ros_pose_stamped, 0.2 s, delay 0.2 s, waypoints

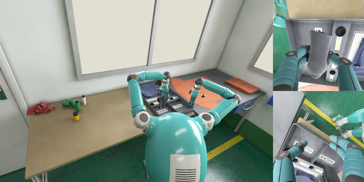R 370 -241 952, -1 0 -100, -89 46 1, 59, tips 0 -39 145, 12 37 147, -12 38 147. L 441 -2 945, -9 -4 -100, 91 40 -10, 15, tips 0 16 145, 12 -17 146, -12 -16 146. Base. Camera -615 366 1727, 83 -9 -55, -5 -100 8
right_pose: {position: {x: 0.3705, y: -0.2413, z: 0.9521}, orientation: {x: 0.517, y: -0.856, z: -0.003, w: 0.002}}
right_gripper: {position: 0.0594}
right_thumb: {thumb_x: 0.0000, thumb_y: -0.0387, thumb_z: 0.1452}
right_index: {index_x: 0.0115, index_y: 0.0375, index_z: 0.1469}
right_middle: {middle_x: -0.0115, middle_y: 0.0381, middle_z: 0.1469}
left_pose: {position: {x: 0.4410, y: -0.0016, z: 0.9449}, orientation: {x: -0.547, y: -0.835, z: 0.042, w: 0.027}}
left_gripper: {position: 0.0150}
left_thumb: {thumb_x: 0.0000, thumb_y: 0.0157, thumb_z: 0.1451}
left_index: {index_x: 0.0115, index_y: -0.0165, index_z: 0.1465}
left_middle: {middle_x: -0.0115, middle_y: -0.0162, middle_z: 0.1463}
base: {forward: 0.0000, left: 0.0000, turn_left: 0.000}

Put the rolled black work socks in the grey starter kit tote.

right_pose: {position: {x: 0.3701, y: -0.2409, z: 0.9520}, orientation: {x: 0.522, y: -0.853, z: -0.004, w: 0.004}}
right_gripper: {position: 0.0600}
right_thumb: {thumb_x: 0.0000, thumb_y: -0.0390, thumb_z: 0.1453}
right_index: {index_x: 0.0115, index_y: 0.0378, index_z: 0.1469}
right_middle: {middle_x: -0.0115, middle_y: 0.0384, middle_z: 0.1469}
left_pose: {position: {x: 0.4439, y: -0.0032, z: 0.9108}, orientation: {x: -0.539, y: -0.841, z: 0.046, w: 0.027}}
left_gripper: {position: 0.0011}
left_thumb: {thumb_x: 0.0000, thumb_y: 0.0097, thumb_z: 0.1431}
left_index: {index_x: 0.0115, index_y: -0.0118, index_z: 0.1451}
left_middle: {middle_x: -0.0115, middle_y: -0.0116, middle_z: 0.1450}
base: {forward: 0.0000, left: -0.0004, turn_left: 0.000}
